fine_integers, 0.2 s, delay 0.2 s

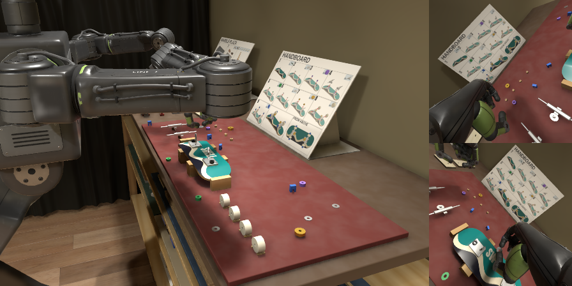R 412 32 111, -1 -1 -100, 95 30 -1, 3, tips 18 33 107, 19 58 108, 7 44 65, -10 42 58, -22 41 53. L 476 307 128, -1 0 -100, -94 34 1, 12, tips 17 -28 106, 17 -67 107, 6 -43 75, -10 -40 66, -21 -39 60. Base. Camera 136 -851 425, 31 88 -36, 94 -34 -1
41211,3224,11094,-18605,-25270,149,332,1770,3299,10682,1886,5819,10809,679,4444,6518,-964,4215,5808,-2176,4144,5265,47567,30652,12843,17980,-25720,-84,1226,1725,-2771,10643,1741,-6682,10746,638,-4312,7476,-995,-4004,6616,-2148,-3903,5951,0,0,0

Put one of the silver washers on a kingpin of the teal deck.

39908,6154,9322,-18604,-25253,121,0,1775,3673,10497,1928,5352,10584,679,4376,6614,-967,4148,5903,-2078,4046,5316,47553,30596,12898,17980,-25729,-88,1193,1741,-2775,10615,1738,-6694,10751,638,-4314,7488,-1003,-4054,6616,-2091,-3905,5955,9,1,1
